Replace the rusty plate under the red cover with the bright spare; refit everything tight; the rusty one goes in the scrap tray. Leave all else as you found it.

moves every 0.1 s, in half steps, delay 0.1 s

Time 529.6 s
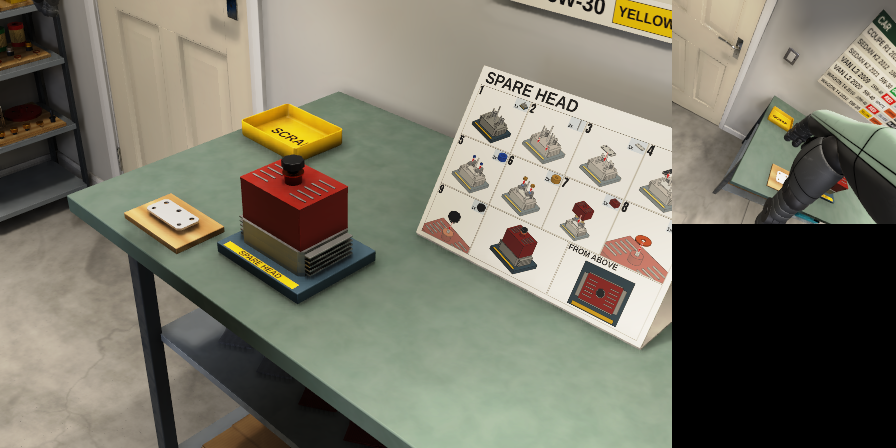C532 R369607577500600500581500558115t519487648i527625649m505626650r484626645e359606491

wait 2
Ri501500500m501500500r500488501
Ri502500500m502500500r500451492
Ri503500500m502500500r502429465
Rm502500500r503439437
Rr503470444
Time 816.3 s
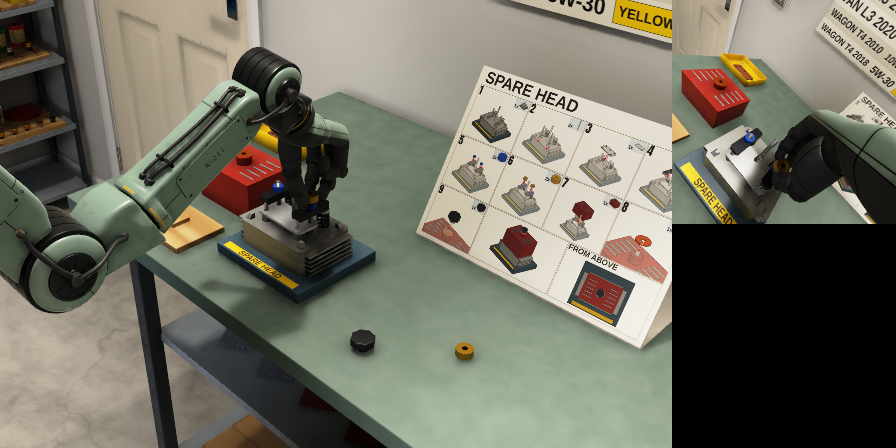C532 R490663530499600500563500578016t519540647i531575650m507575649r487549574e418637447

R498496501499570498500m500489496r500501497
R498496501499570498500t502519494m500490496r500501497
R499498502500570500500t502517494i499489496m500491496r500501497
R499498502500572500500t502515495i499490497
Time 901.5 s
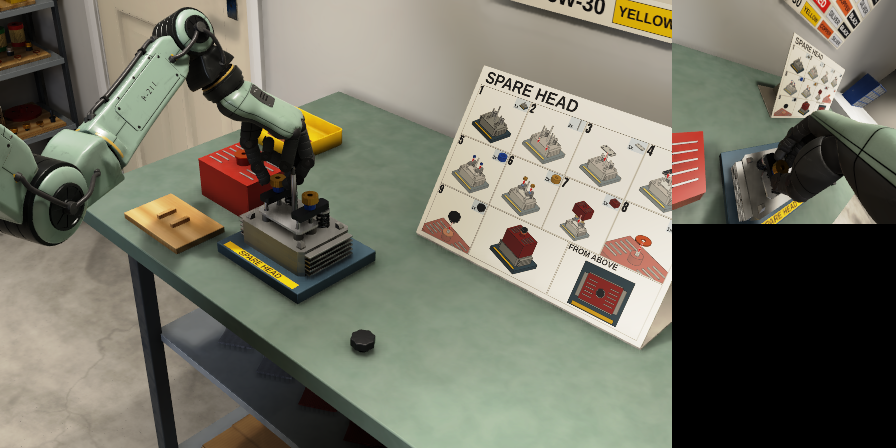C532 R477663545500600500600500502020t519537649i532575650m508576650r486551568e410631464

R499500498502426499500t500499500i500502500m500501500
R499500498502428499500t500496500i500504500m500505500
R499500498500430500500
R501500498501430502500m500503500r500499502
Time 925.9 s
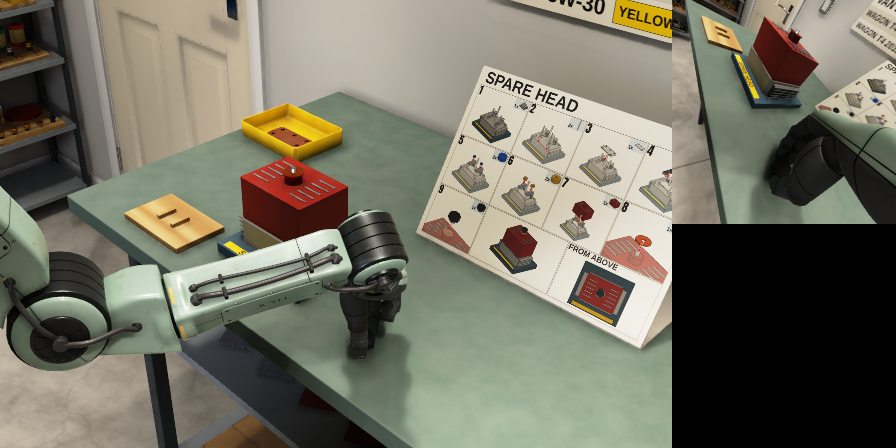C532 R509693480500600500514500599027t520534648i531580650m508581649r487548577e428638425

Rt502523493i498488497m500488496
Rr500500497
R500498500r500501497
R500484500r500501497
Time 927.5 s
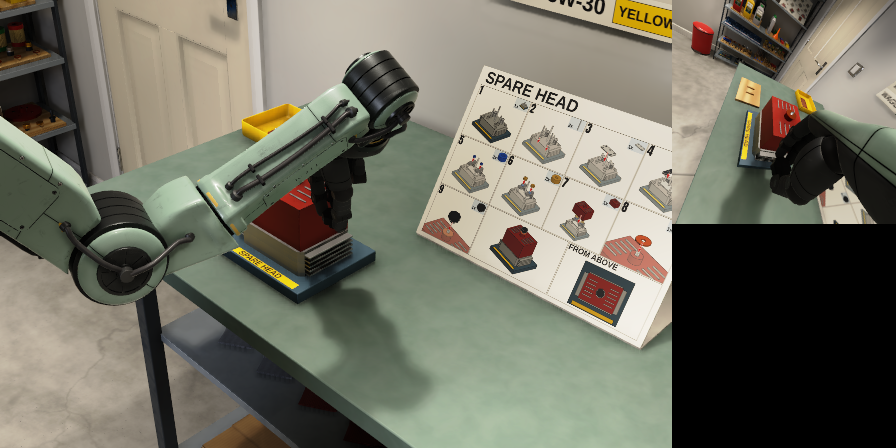C532 R499654504501600500469500595026t520535648i531580650m508580649r487551567e441627441

R461468587500472500500
R463474586500472500500
R462478584501474502500
R467488573502478501500
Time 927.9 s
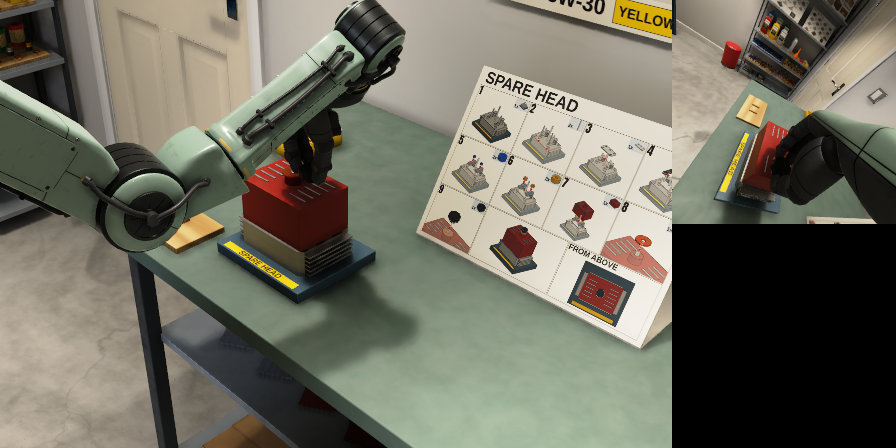C532 R489646526500600499446501584026t520535648i531580650m508580649r487551567e444616457

R474500559502482499500
R483514538502486499500
R492522517502492499500
R499516504
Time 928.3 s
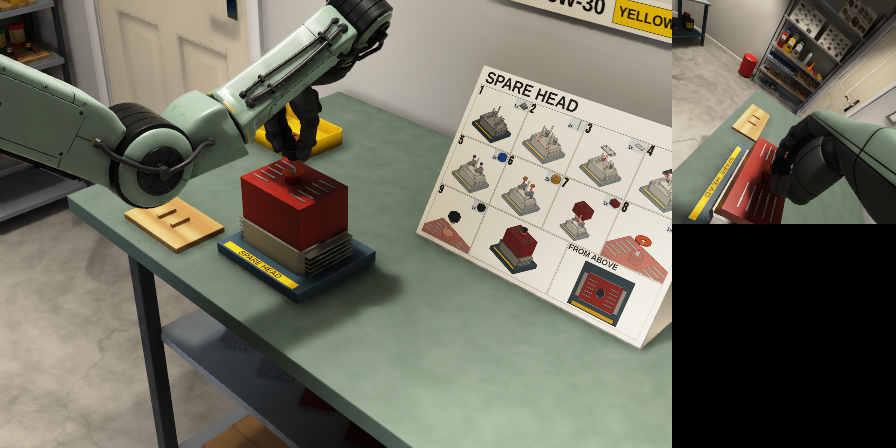C532 R484647537500600500436500577026t520535648i531580650m508580649r487551567e444612463

R500506500500500500500
hold
Rt501523493r500501500
hold
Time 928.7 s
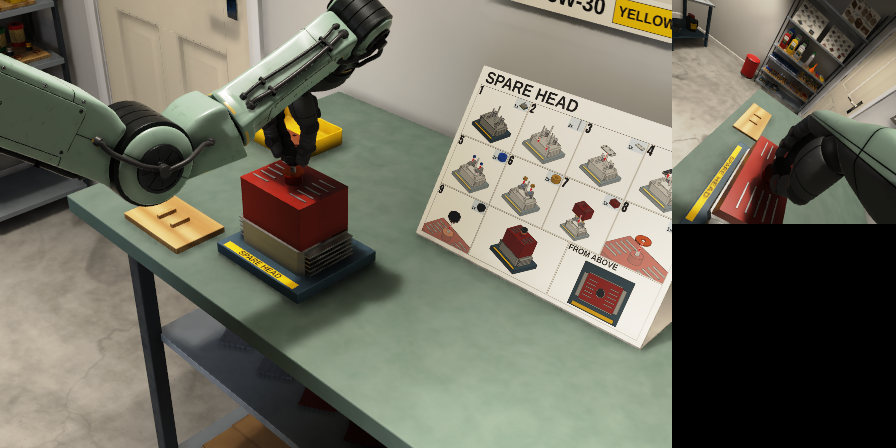C532 R484649537500600500436500576026t520535648i531580650m508580649r487551567e444612463

R500502500
R500506500
R500508500
R500508500
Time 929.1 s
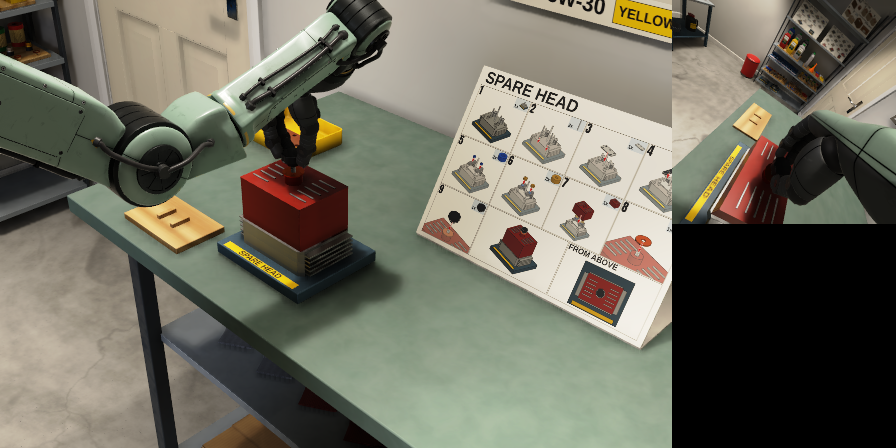C532 R484650537500600500436500577026t519535648i531579650m508580649r487552567e444612463

R498506501
R498504501500504500500
R500502500500532500500
R501502502500562500500
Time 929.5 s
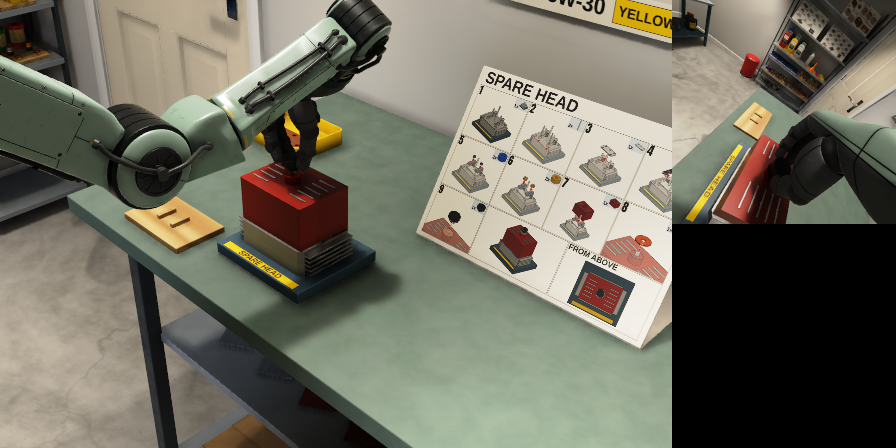C532 R484651537500600500439500579026t519534648i531579650m508580649r487552567e442615461

R500502500502576499500
R500502500502580499500
R500502500500582500500
R500502500500582500500
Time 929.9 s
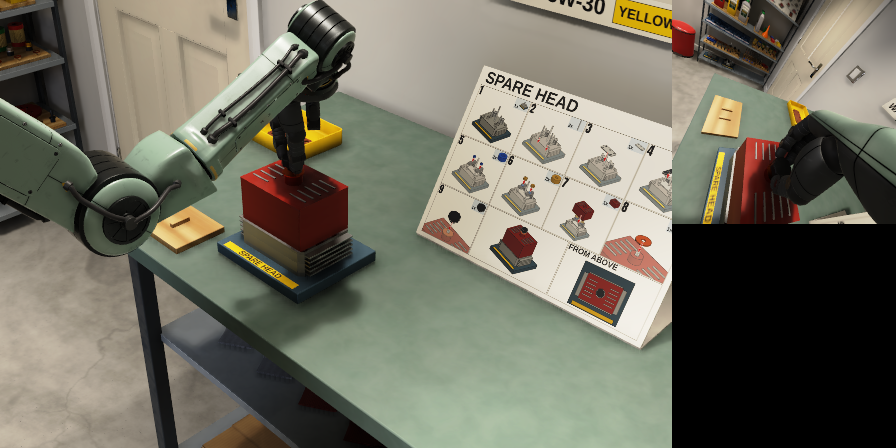C532 R484651537500600500493500600026t519534648i531579650m508580649r487552567e430628454

R498502501499580498500
R498502501499576498500
R498502501500576500500
R498502501498576501500
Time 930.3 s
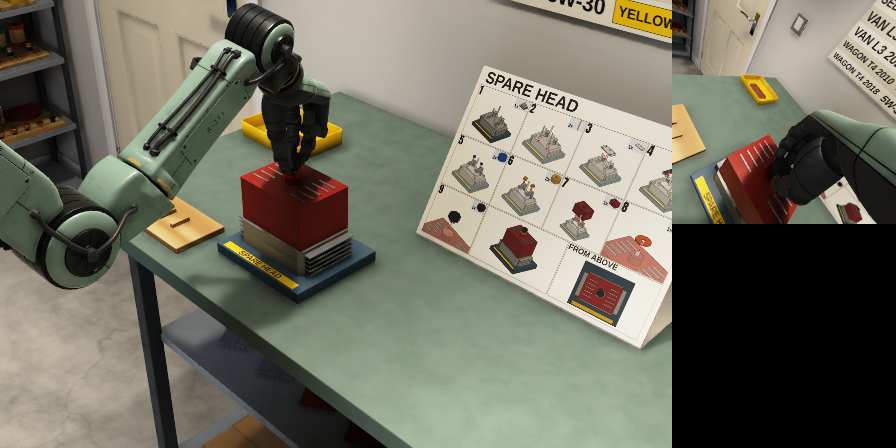C532 R483651537500600501551500586026t518534648i531579650m508580649r487552567e420634452

R499502502498576499500t504523493i498488496
R499502502498576499500
R501502502500576500500
R501502502500578500500
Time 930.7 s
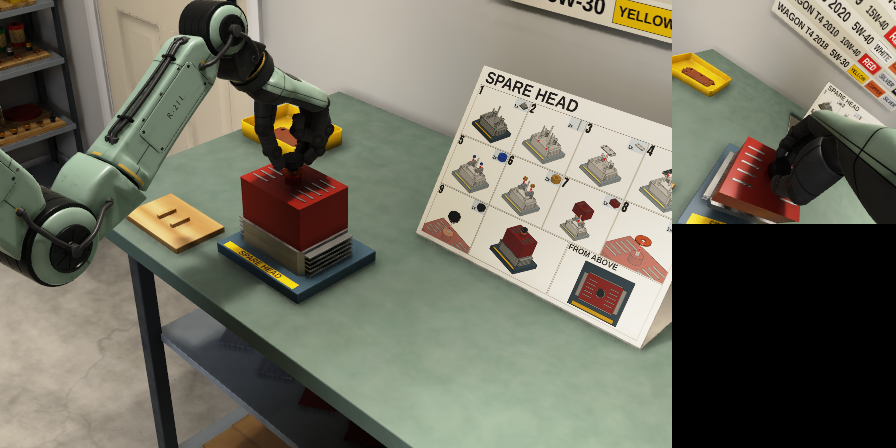C532 R483651538500600500586500550026t518534648i531579649m508580649r487552567e416633456

R501502502498578501500
R501502502498580501500
R500502500498578499500
R500500500498548499500
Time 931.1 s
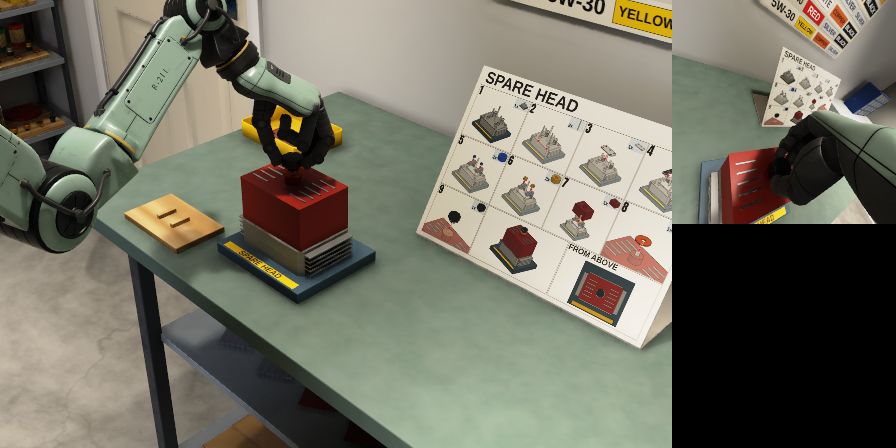C532 R483651538500600501599500485026t519534648i531579649m508580649r487552567e415626469

R500500500498516501500
hold
hold
Rt502512497i499494498m500494498
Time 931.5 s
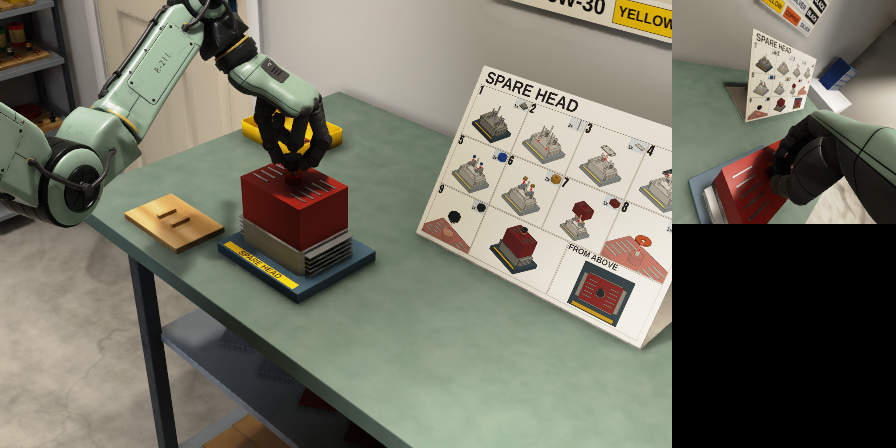C532 R483651538500600500596500472026t519534648i531579649m508580649r487552567e415624471

R500500500500496500500t499500500i500499500m500500501
R499500498500466500500t500499500i500501500m500501500
R499500498500432500500
R499502498500420500500t500500499i500501500m500501500
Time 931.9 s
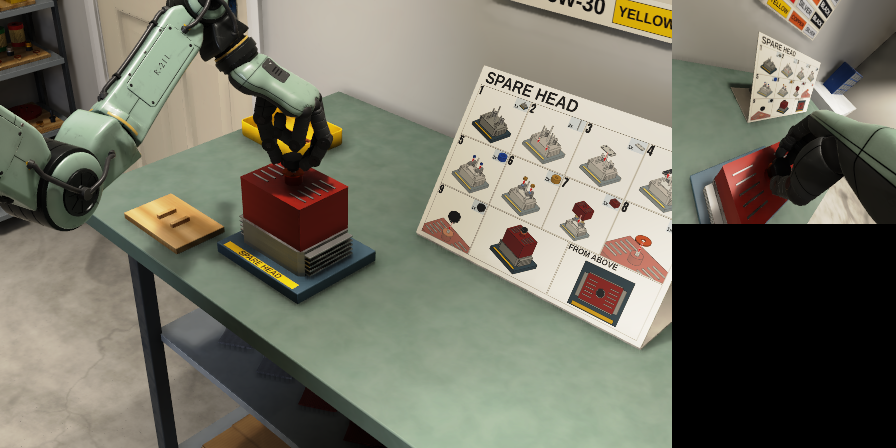C532 R483651538500600500599500490029t519532649i531581650m508581650r487552567e414628466

R501502498500420500500t500499500i500501500m500501500
R500500500500422500500t499495500i500504500m500505500r500500501
R500500500502424499500t500494500i500506500m500505500r500498505
R500500500502424501500i500504500r500499506
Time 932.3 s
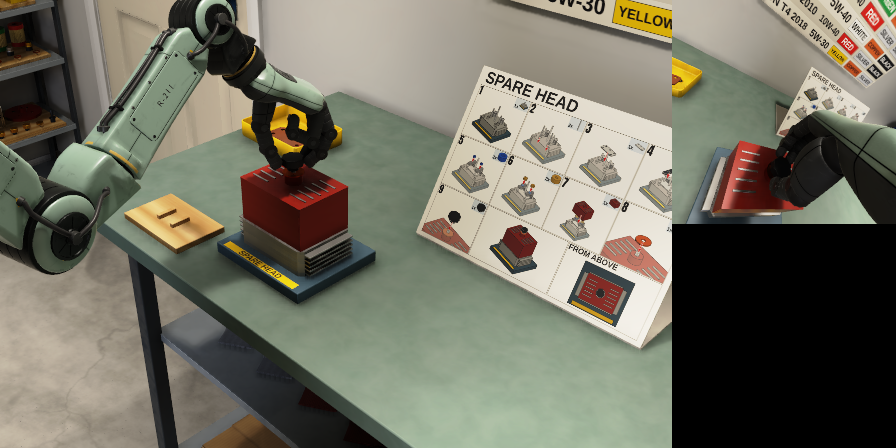C532 R483651538500600499588500548035t519529648i531583650m508584649r487552568e416633456

R501500498502424501500t501498500i500501500m500501500r500499506
R501498498502424501500r500499506
R502498499501424502500r500499505
R502498501501424502500r500498505
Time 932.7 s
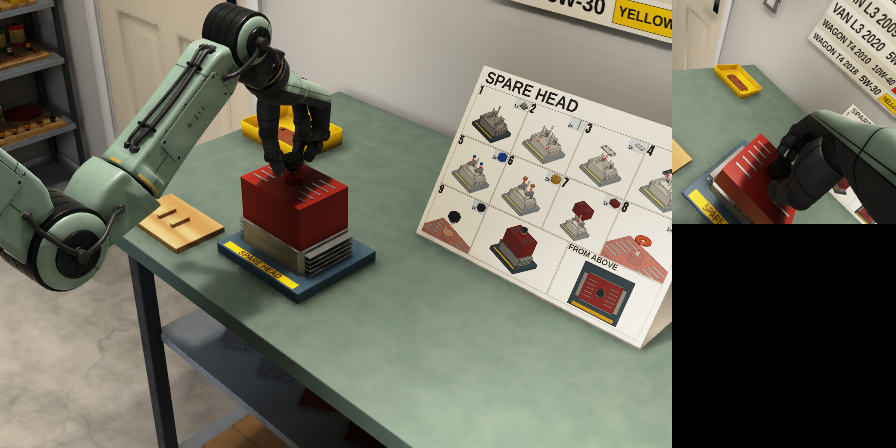C532 R483651537500600499546500589041t519526648i531586650m508586650r487550576e423632453

R502500499502424501500
R501500498502420501500t500502500i500498500m500498500
R502500499501418502500t500505500i500495500m500495500
R502498499501418502500t500508500i500496500m500491500
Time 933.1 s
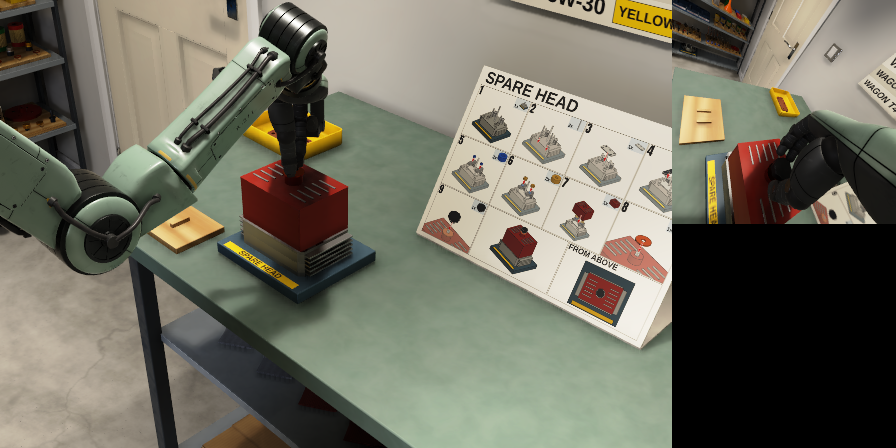C532 R484651537501600500488500599039t520527648i531585650m508585650r487548580e434624456

R502498499501420502500t500504500i500496500m500496500
R502498501500428500500t500503500i500496500m500495500
R500498500500458500500t500498500i500496500m500501500
R498498501499490502500t500503499i500499499m500498499
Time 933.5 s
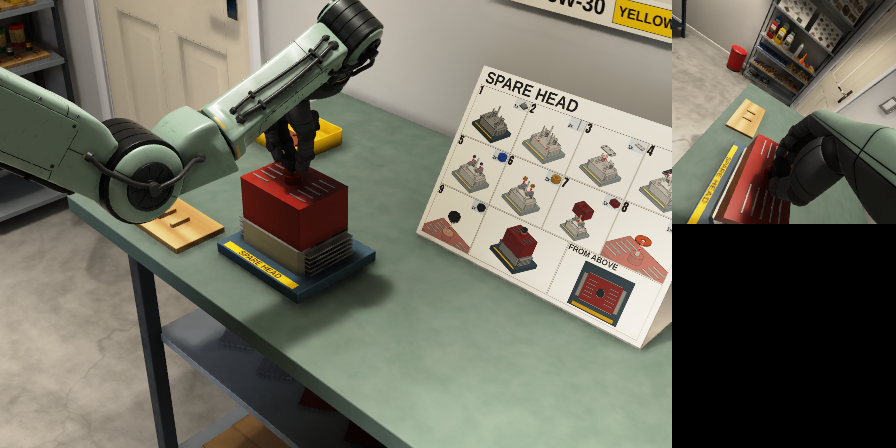C532 R484651538501600501437500578030t520531649i531580650m508579650r487548580e444613463

R499498498498528501500t501514497i499495499m500495498r500501497
R499498498500560500500t502521495i499493498m500491497r500500496
R498500499500576500500i499492498
R498500499500580500500t503520494i499491497m499490496r500500497
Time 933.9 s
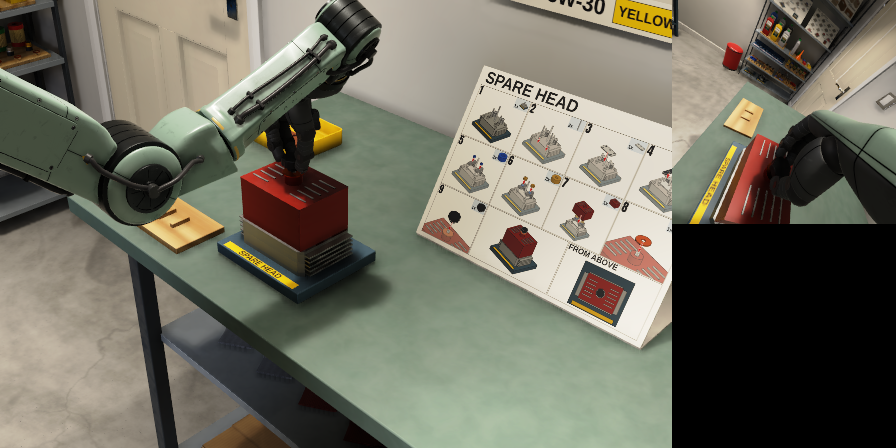C532 R484651537500600500461500592027t519533648i531580650m508579649r487549576e437622457

R496500501502582499500t503522493i498489497m499489496r500500497
R496500501500582500500r500500497
R498500501500578500500t504523493r500501497
R498500501499576498500r500501497
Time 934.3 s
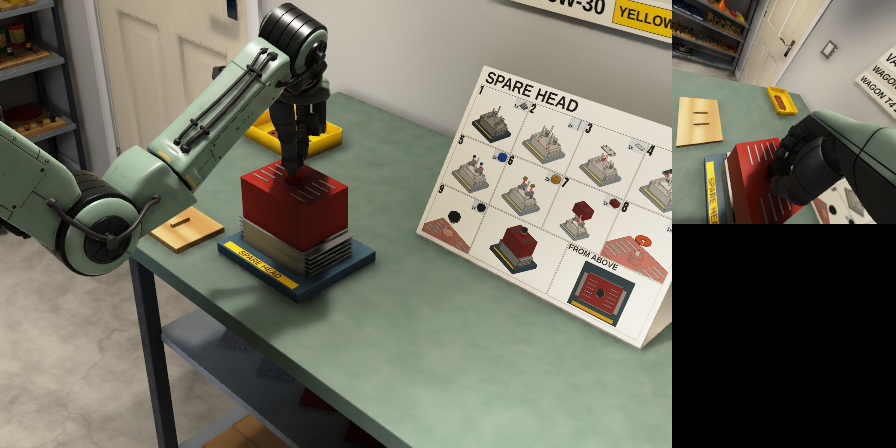C532 R484651537499600500522500598026t519534648i531579649m508579649r487548573e425631452

R496500501499576498500
R497500503499576498500r500501497
R499500502499576498500
R499500502499576498500
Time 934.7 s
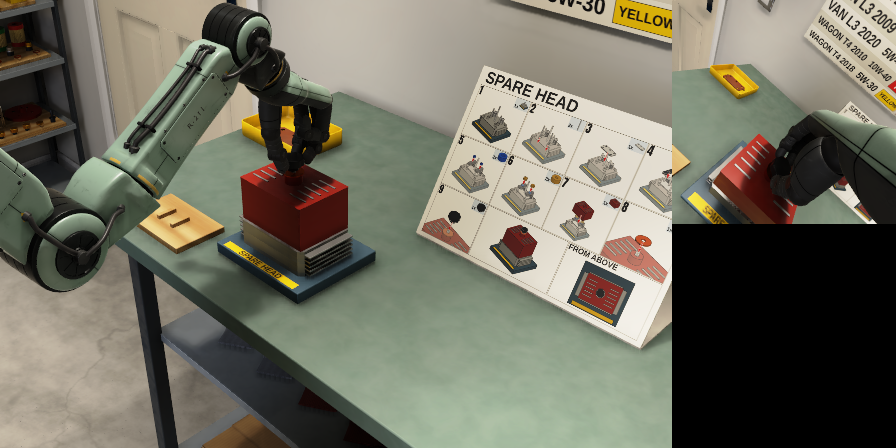C532 R484651537500600500572500569026t519534648i531579650m508579649r487550569e417634454

R499500502498576501500r500501498
R499500502498578501500
R499500502498580499500
R499500502498580499500
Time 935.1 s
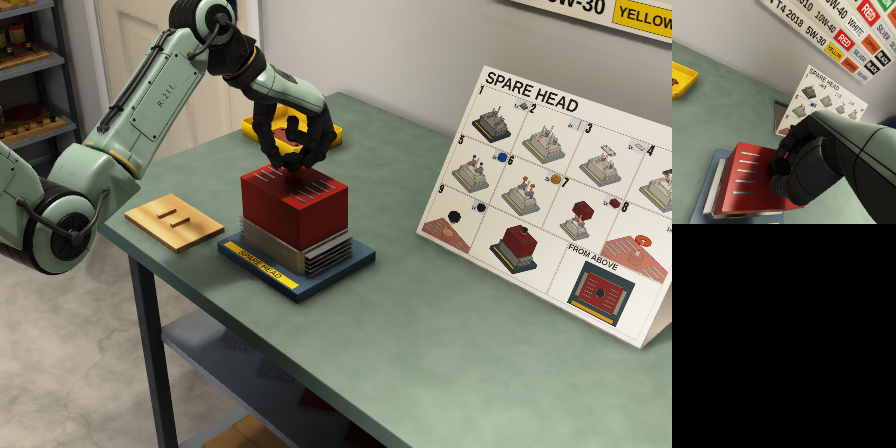C532 R484651537500600501599500517026t519534648i531579650m508578649r487551567e414630463

R499500502498578501500t503518495i499491498m500492497
R501500502498552501500t501507498i500497499m500497499
R501500502498516501500t500499500i500501500m500501500
R500500500500472500500
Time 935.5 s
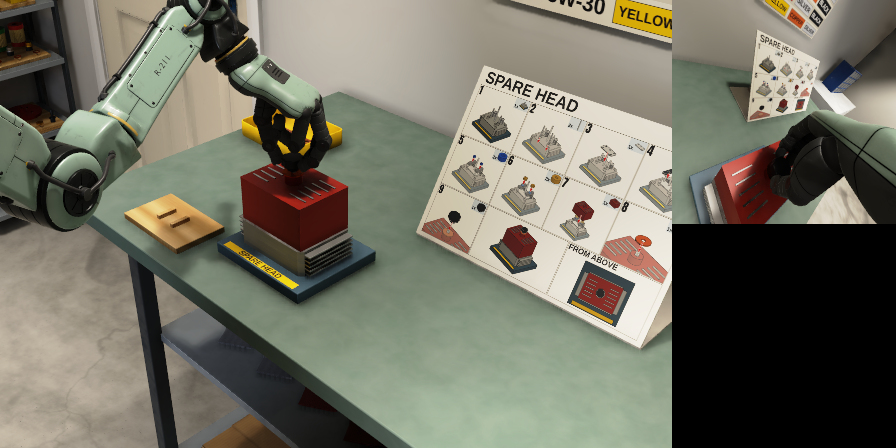C532 R484651538500600500596500472027t519533648i531580650m508579649r487551567e415624471

R500500500500436500500t500499500
R500500500500420500500i500501500m500501500
R500500500500420500500t500498500i500503500m500502500
R499500498500422500500t500496500i500504500m500505500
